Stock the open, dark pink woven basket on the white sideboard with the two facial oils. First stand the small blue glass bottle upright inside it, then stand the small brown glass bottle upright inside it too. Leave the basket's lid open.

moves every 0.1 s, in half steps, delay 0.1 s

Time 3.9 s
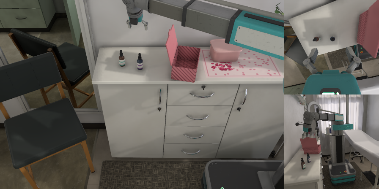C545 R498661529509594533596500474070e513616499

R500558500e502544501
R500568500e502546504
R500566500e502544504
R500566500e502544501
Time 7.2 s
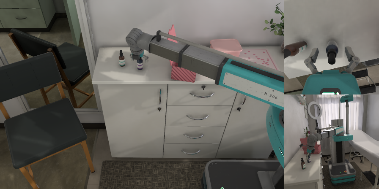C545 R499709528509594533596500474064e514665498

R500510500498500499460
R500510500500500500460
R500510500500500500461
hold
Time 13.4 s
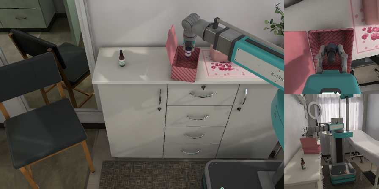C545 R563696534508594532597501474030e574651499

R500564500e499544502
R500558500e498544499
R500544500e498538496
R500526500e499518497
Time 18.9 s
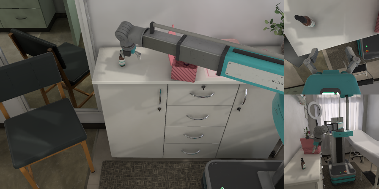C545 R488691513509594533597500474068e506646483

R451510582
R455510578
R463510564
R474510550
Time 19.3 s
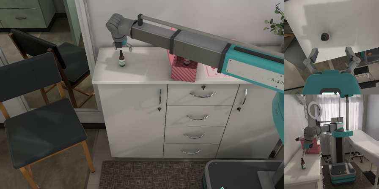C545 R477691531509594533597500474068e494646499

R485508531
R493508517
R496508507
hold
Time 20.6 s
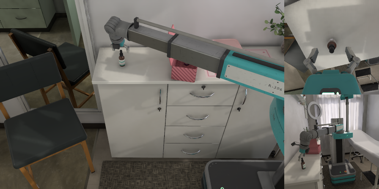C545 R474700537509594533597500475068e490655507

R501558498e501544498
R501544498e500536496
hold
hold
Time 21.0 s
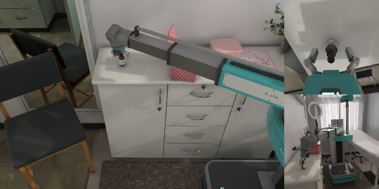C545 R474709537509594533597500475068e490664507

hold
hold
hold
R499510497500498500491
R499510495499498502460
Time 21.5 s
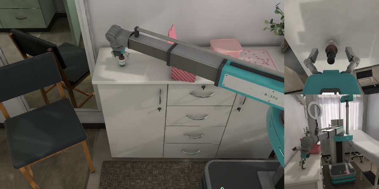C545 R474709537509594533597500475068e490664507

R499510497499500502460
R500510500500502500460
R500510500500500500460
R500510500500500500460
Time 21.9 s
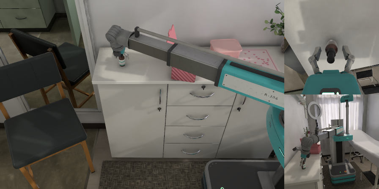C545 R474709536508594533597500475051e490664506

R500510500500500500460
R500510500500500500467
hold
hold
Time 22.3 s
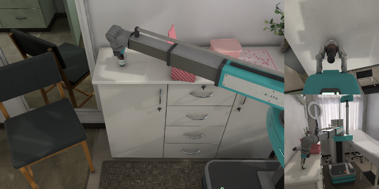C545 R474709536508594533597500475031e490664506

hold
R500506500
R500496500e500486500
R500480500e500470500
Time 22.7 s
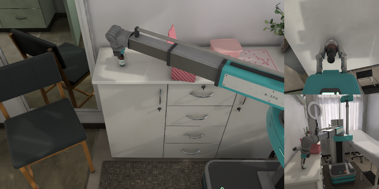C545 R474709536508594533597500475030e490664506

R500464500e499460497
R500452500e499456495
R501450498e499456495
R501452498e499456497
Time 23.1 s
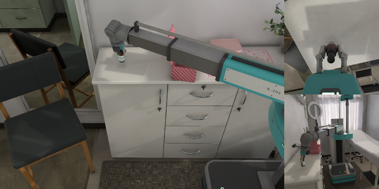C545 R474701536508594534597500475030e490656506

R500454500e500456500
R500454500e500456500
R500454500e500456500
R500458500e500456500
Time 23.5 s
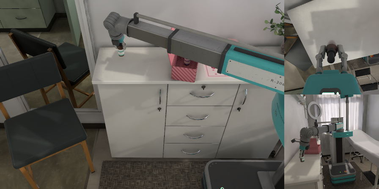C545 R474691536508594534597500475030e490646506

R500468500e500456504
R502484501e501474503
hold
hold
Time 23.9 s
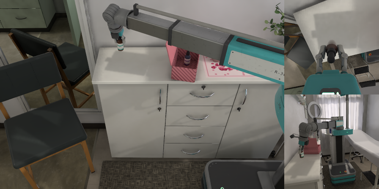C545 R474682536508594533597500475030e490638506

hold
hold
R512508486
R527510469501500498500
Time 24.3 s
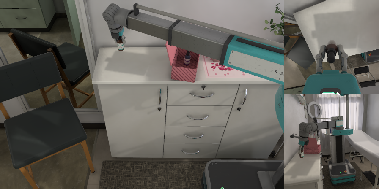C545 R474683536508594533597500475030e490638506

R543508453
R553510443
R563508435
R569508431
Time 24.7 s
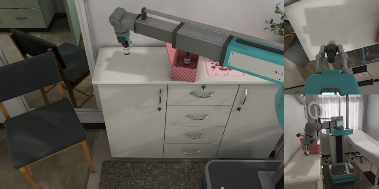C545 R484683525509594534597500475030e498638497

R573510433
R572510435
R573510436
R577508438498500499500
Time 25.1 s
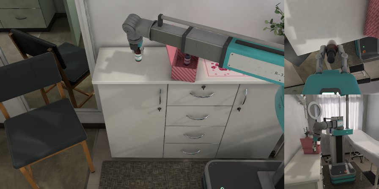C545 R499683510509594534597500475030e514638483

R579508442
R582510445
R584510449
R588510456
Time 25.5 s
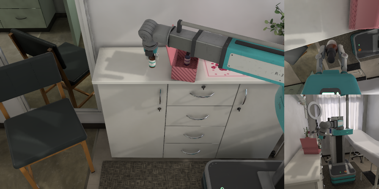C545 R517682498509594533597500475030e531638471

R592510465
R595510476
R597510496
R592510516
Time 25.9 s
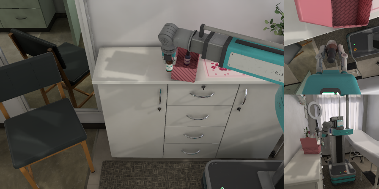C545 R537682491509594533597500475030e551638462

R583510540
R569510560
R551510575
R533510579
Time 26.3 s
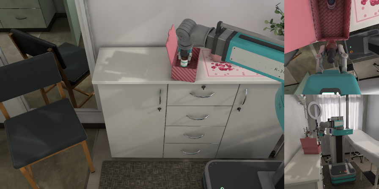C545 R554682501509594533597500475030e567638468

R519510568
R510510554
R505510535
R502510520
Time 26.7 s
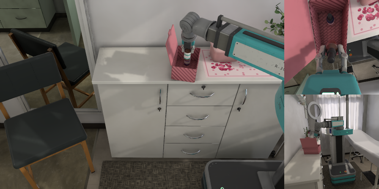C545 R558683514509594533597499475030e571638480

hold
hold
hold
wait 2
R499518502e501508498
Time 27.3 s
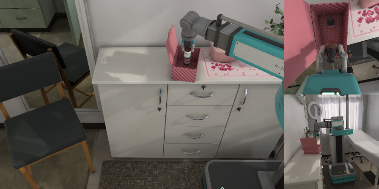C545 R558683515509594533597499475030e571638482

R499532502e501524498
R500548500e503536499
R501560498e503544499
R500568500e502546504
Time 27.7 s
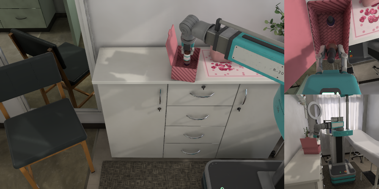C545 R558688516509594533597499475030e571642482

R500568500e502544504
R500564500e502544501
R500564500e501544498
R500564500e501544498
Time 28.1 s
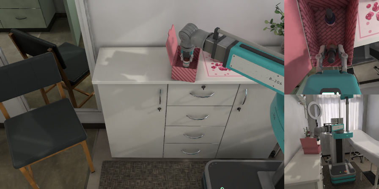C545 R558699516509594532597499475030e571652483

R500562500e501544498
R500552500e501544494
R500536500e500528496
R500516500502500501500
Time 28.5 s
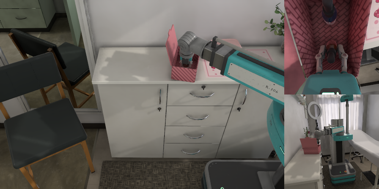C545 R558708516509594533597499475030e571662482

hold
R500510500
hold
R500510500500500500521
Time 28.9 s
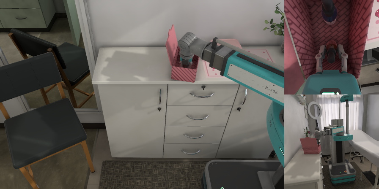C545 R558708516509594533597500475030e571663482

hold
hold
hold
hold
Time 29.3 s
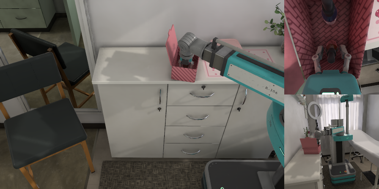C545 R558708516509594533597500475046e571663482

hold
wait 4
R500506500
R500494500e500484500
R500478500e500470500
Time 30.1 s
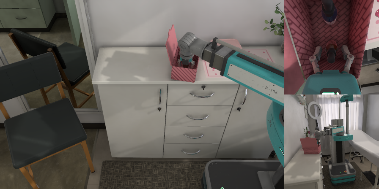C545 R558708516509594533597500475051e571663482

R500466500e499460497
R500456500e500456496
R500450500e499456495
R500452500e500456496
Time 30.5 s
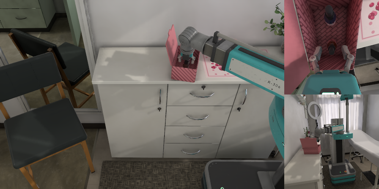C545 R558700516509594534597500475051e571655482

R500454500e499456497
R500454500e500456500
R500454500e500456500
R500456500e500456500
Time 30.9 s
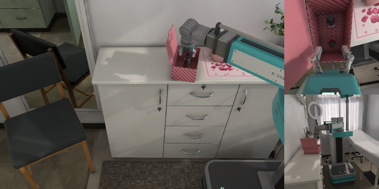C545 R558689516509593535597500475051e571645481

R500460500e502456501
R500470500e501458503
R500486500e501476503
hold
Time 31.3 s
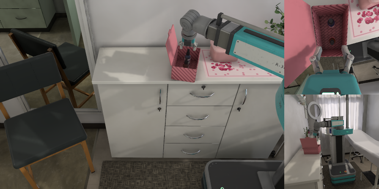C545 R558680516509594534597500475051e571635482

hold
hold
hold
hold
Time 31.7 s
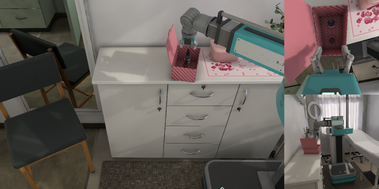C545 R558679516509594533597500475051e571634482

hold
hold
hold
hold
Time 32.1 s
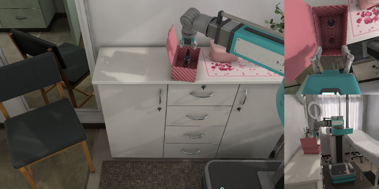C545 R558679516509594533597500475051e571634482

hold
hold
hold
hold
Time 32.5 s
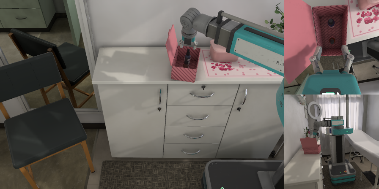C545 R558679516509594533597500475051e571634482

done
